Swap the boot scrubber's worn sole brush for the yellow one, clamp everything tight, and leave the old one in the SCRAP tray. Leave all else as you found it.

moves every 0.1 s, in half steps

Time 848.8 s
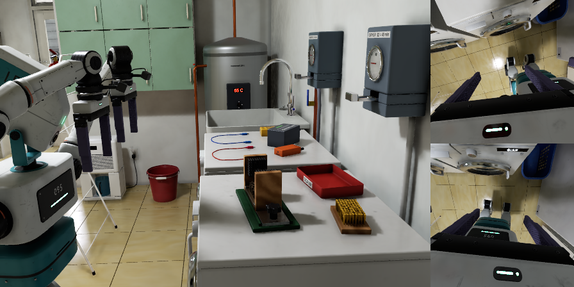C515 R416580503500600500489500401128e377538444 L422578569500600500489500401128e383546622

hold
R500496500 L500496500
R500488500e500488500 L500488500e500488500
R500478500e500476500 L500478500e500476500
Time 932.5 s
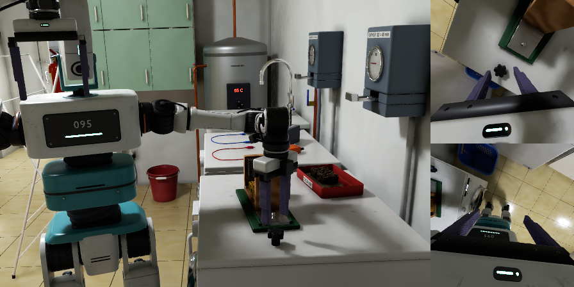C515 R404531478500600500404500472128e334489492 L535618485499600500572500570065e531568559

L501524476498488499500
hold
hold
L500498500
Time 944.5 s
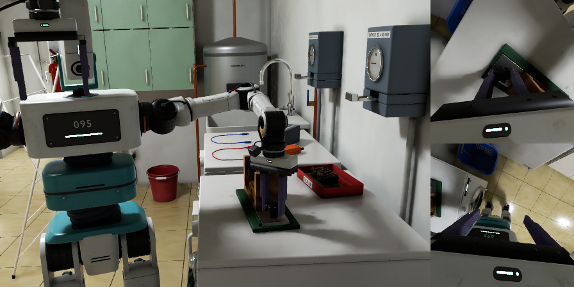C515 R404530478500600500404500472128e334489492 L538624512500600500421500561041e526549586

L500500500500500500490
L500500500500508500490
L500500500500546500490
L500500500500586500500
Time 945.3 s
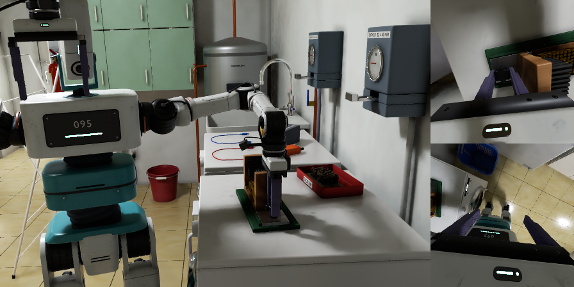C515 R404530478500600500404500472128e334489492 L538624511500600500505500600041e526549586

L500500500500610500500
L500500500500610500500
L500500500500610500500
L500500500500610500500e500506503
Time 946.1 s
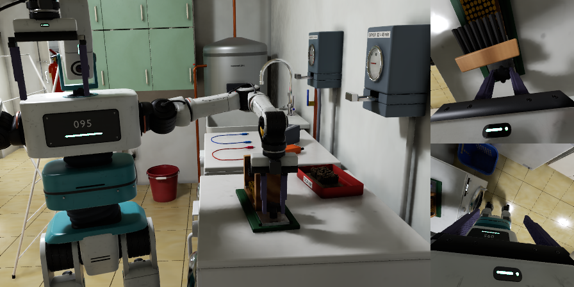C515 R404531478500600500404500472128e334489492 L538624511500600500599500486041e527550585

L500498500498610499500
L500498500498610499500
L500498500500610500500
L500498500500610500500
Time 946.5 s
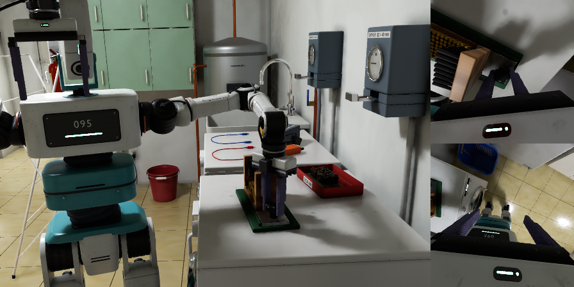C515 R404530478500600500404500472128e334489492 L538624511500600500556500417041e527550585

L500498500498610499500e499508504
L500498500500610500500
L500498500500610500500
L500498500497610500500
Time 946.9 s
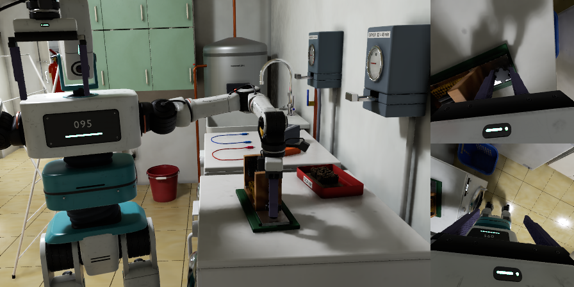C515 R404530478500600500404500472128e334489492 L538624512500600500476500403041e527551585

L500498500500610500500
L500498500499606502500
L500498500499590502500
L500498500499570502513
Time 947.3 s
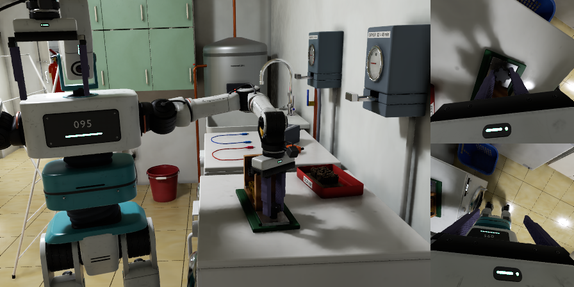C515 R404530478500600500404500472128e334489492 L538624512500600500415500447041e527550586

L500498500499540502500
L500500500
hold
hold
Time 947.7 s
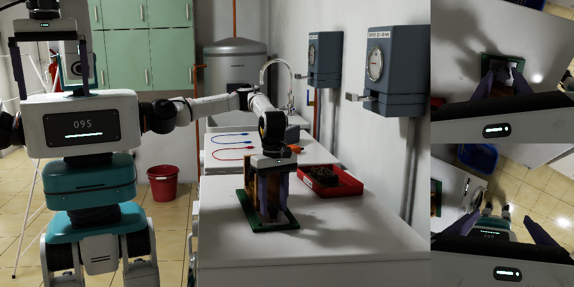C515 R404531478500600500404500472128e334489492 L538624512500600500407500462054e526550586

hold
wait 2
L500500500500456500500
L500500500500412500500
L500500500500398500500
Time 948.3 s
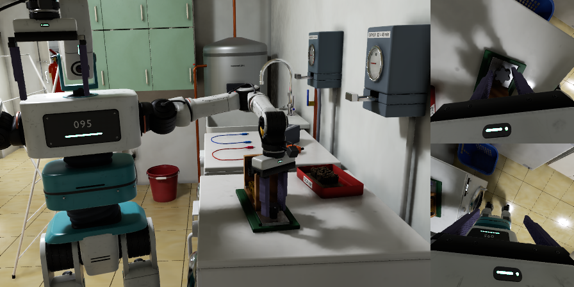C515 R404531478500600500404500472128e334489492 L538624512500600500424500434054e526550586

L498500499500396500500
L498500499500396500500
L500500500500396500500
L500500500500396500500
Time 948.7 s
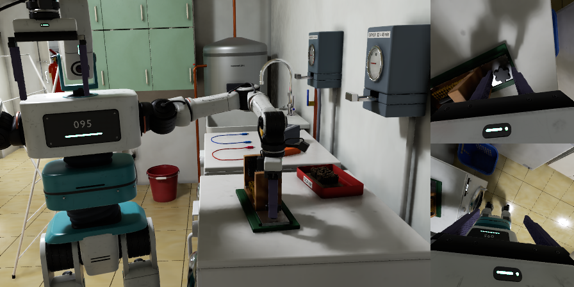C515 R404530478500600500404500472128e334489492 L538624512500600500493500400054e526549586

L500500500499396502500e500504500
L500500500499396502500
L500500500500396500500
L500500500500396500500
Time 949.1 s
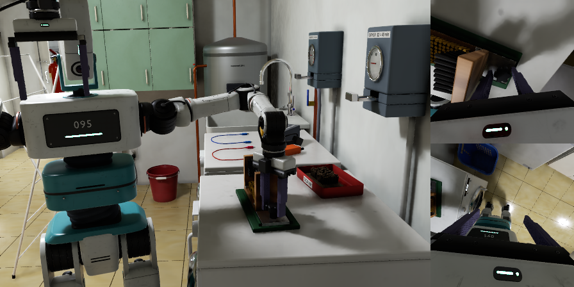C515 R404530478500600500404500472128e334489492 L538624512500600500566500425054e526550586

L500500500500396500500
L500500500500396500500
L500500500499396502500
L500500500499396502500
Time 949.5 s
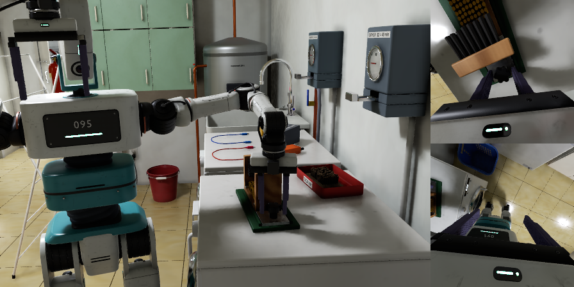C515 R404530478500600500404500472128e334489492 L538624512500600500600500494054e526549586

L500500500500396500500
L500500500500396500500e501508498
L500500500500396500500
L500500500500396500500
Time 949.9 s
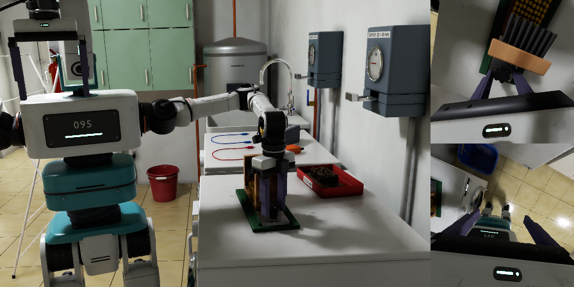C515 R404531478500600500404500472128e334489492 L538624511500600499575500566054e526550586

L500500500502398501500
L500500500500412500500
L500500500500432500500
L500500500500462500500
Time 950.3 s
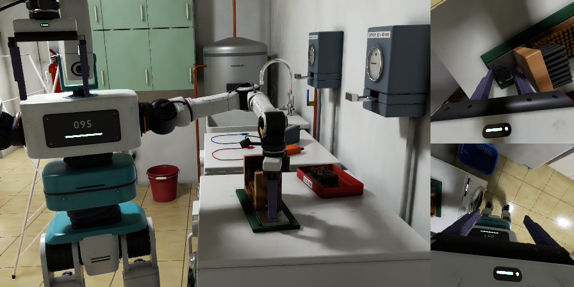C515 R404530478500600500404500472128e334489492 L538624512500600500518500598054e526549586

hold
hold
L500500500500502500460
L500500500500500500460
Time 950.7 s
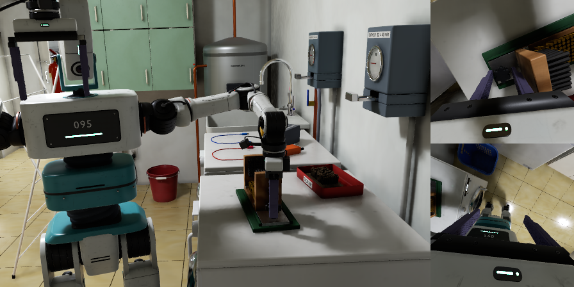C515 R404530478500600500404500472128e334489492 L538624512500600500513500599054e526549586

L500500500500500500460
hold
L500500500500500500460
L500500500500500500490
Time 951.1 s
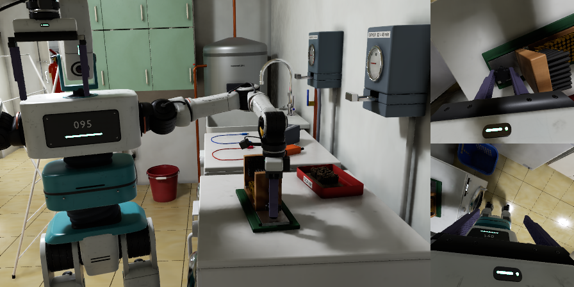C515 R404531478500600500404500472128e334489492 L538624511500600500513500599041e526549586

L500500500500508500490
L500500500500544500490
L500500500500582500500
L500500500500600500500
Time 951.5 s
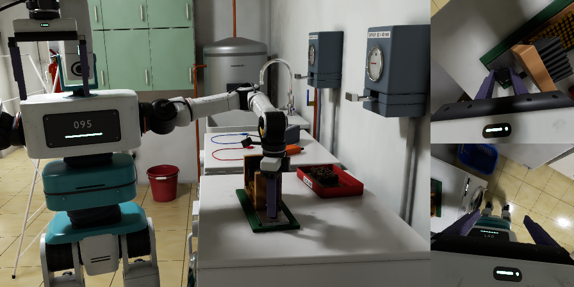C515 R404530478500600500404500472128e334489492 L538624511500600500544500590041e526549586

L500500500500604500500
L500500500500604500500
L500500500500604500500
L500500500500604500500
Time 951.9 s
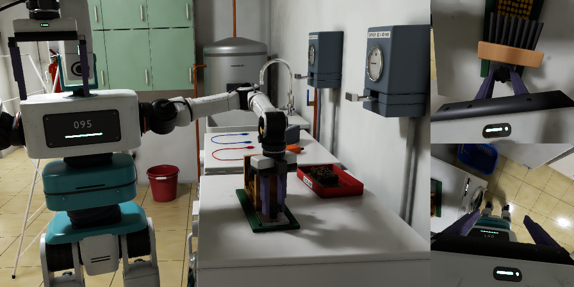C515 R404530478500600500404500472128e334489492 L538625511500600500595500532041e526549585

L500500500500604500500
L500500500500604500500e500506503
L500500500500606500500
L500498500500606500500
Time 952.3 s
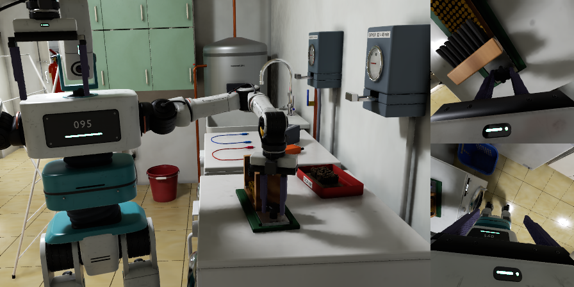C515 R404530478500600500404500472128e334489492 L538625511500600500589500455041e527550585

L500498500500604500500
L500498500498604499500
L500498500498604499500
L500498500500604500500
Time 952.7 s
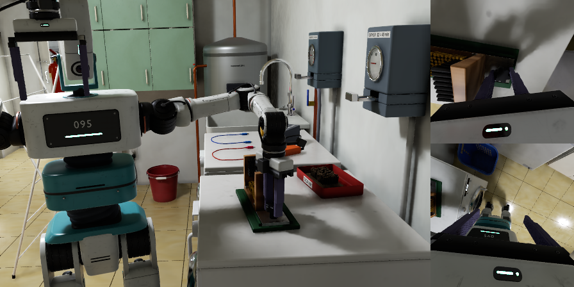C515 R404531478500600500404500472128e334489492 L538625511500600500531500405041e526550585

L500498500500604500500
L500498500500604500500
L500498500500604500500e499502504
L500498500499604502500
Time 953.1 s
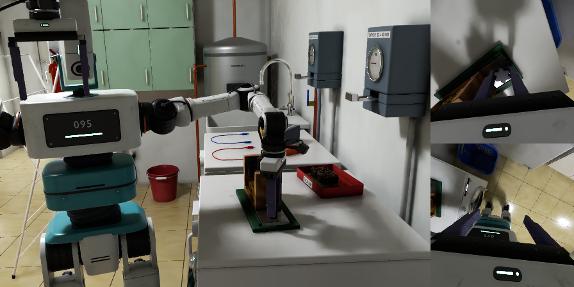C515 R404531478500600500404500472128e334489492 L538625511500600500455500411041e527550585

L500498500499602502500
L500498500500588500500
L500498500499568502513
L500498500499538502500
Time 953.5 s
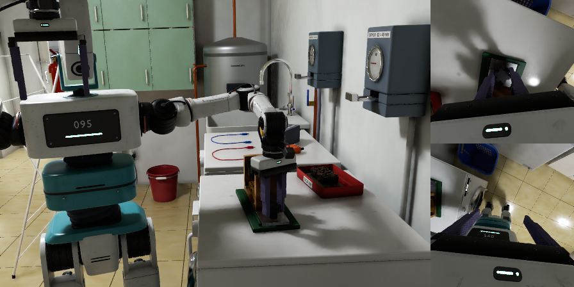C515 R404530478500600500404500472128e334489492 L538625511500600500410500457041e527550585

L500500500
hold
L500500500500500500500
hold
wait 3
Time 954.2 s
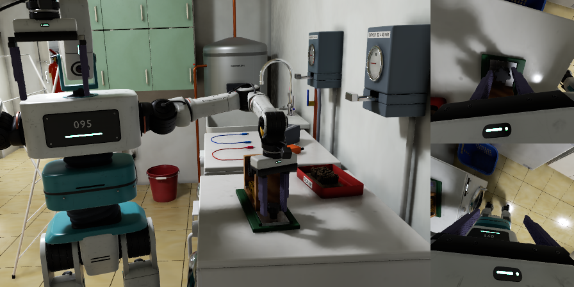C515 R404531478500600500404500472128e334489492 L538625511500600500407500462054e526550585

L498502499500456500500
L498502499500412500500
L500500500500398500500e500506503
L500498500500396500500
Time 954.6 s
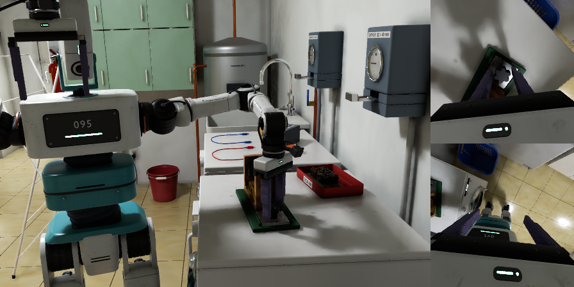C515 R403530478500600500404500472128e334489492 L538625511500600500438500421054e527550585

L500500500500396500500
L500502503500396500500
L502500501499396502500
L500498500499396502500
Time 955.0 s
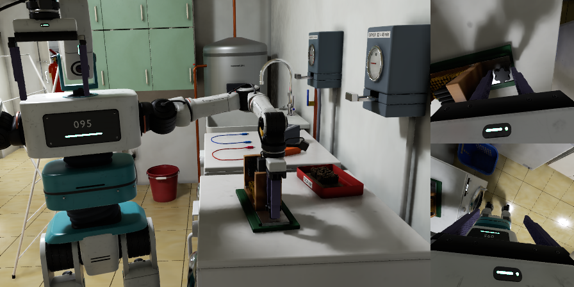C515 R404531478500600500404500472128e334489492 L538625512500600500513500401054e526550586

L500500500500396500500
L498500499500396500500
L498500499500396500500
L500500500500396500500
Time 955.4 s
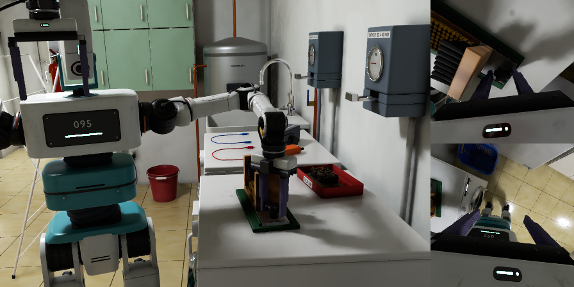C515 R404531478500600500404500472128e334489492 L538625511500600500579500439054e526549585

L500500500500396500500
L500500500500396500500e499504504
L500500500500396500500
L500500500500396500500
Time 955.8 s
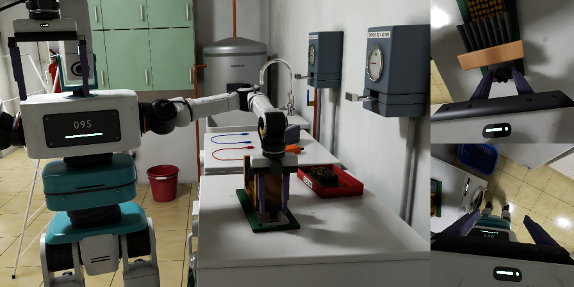C515 R403531478500600500404500472128e334489492 L538625511500600500599500513054e526550585

L500500500500396500500
L500500500500396500500
L500500500500396500500
L500500500500398500500
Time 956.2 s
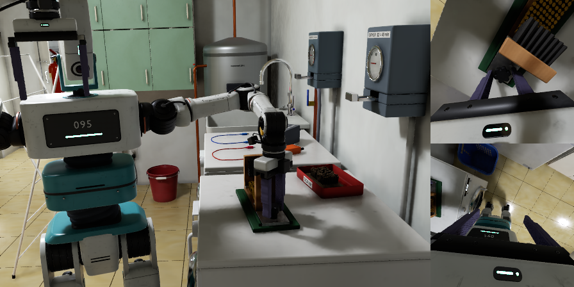C515 R404530478500600500404500472128e334489492 L538625512500600500560500580054e526549585

L500500500500412500500
L500500500500432500500
L500500500500462500500
hold
